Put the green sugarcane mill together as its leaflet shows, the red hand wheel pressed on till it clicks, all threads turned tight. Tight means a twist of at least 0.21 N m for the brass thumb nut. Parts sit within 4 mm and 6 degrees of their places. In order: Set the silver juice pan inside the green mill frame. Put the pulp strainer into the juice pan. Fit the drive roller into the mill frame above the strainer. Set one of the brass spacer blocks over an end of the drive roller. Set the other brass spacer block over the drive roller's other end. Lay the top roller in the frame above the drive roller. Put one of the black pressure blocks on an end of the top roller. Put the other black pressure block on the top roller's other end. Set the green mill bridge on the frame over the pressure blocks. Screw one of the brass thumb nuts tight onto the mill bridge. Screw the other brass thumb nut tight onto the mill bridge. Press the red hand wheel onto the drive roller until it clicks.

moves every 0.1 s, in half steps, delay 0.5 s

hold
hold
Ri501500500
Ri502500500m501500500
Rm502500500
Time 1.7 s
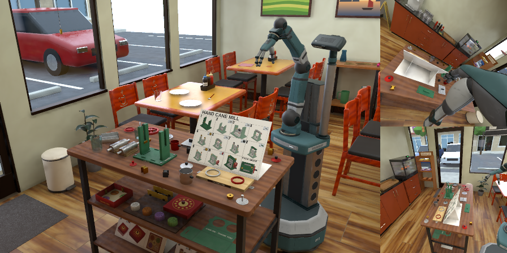C521 R609600750500600500417500444096t515488623i524605624m506606625e678616802

Rm502500500
hold
Ri501500500
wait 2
R500498500
R500490500e500490500
R500480500e500478500
R500470500e502468500
R500460500e500462500
R500452500e494456497
R500448500e491456495
R498452500e495458495
R498458500e500458500
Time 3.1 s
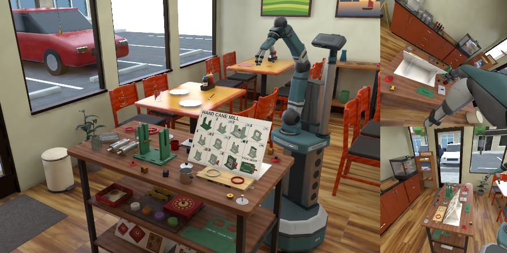C521 R609597750500600500417500444096t515488623i524605624m506606625e678612802

R500460500e502458502
R502458500e500458500
R500460500e502458500
R500458500e500458500
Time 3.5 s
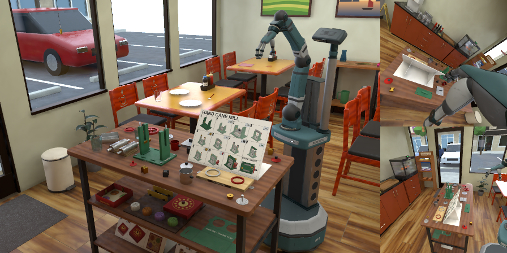C521 R609586750500600500417500444096t515488623i524605624m506606625e676603801

R500458502e502458500
R500458500e500458500
R500456500e498458500
R500458500e500458500
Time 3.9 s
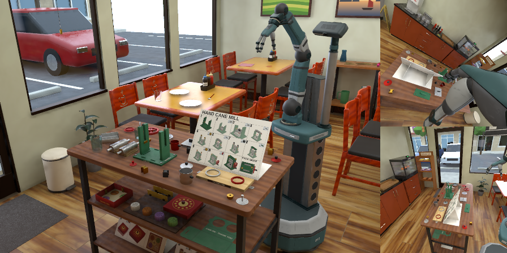C521 R609577750500600500417500444096t515488623i524605624m506606625e677594801

R500458500e500458500
R500458500e500458500
R500458500e500458500
R500460500e502458500
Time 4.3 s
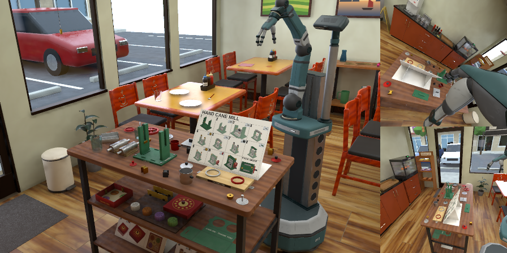C521 R609568750500600500417500444096t515488623i524605624m506606625e676585801

R500458500e500458500
R500458500e500458500
R500458500e500458500
R500460500e502458500
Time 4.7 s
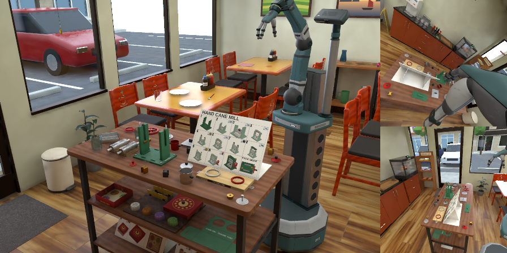C521 R609559750500600500417500444096t515488623i524605624m506606625e676576801

R500462500e504458503
R500468500e509460505
R500476500e509466507
R500486500e506482503
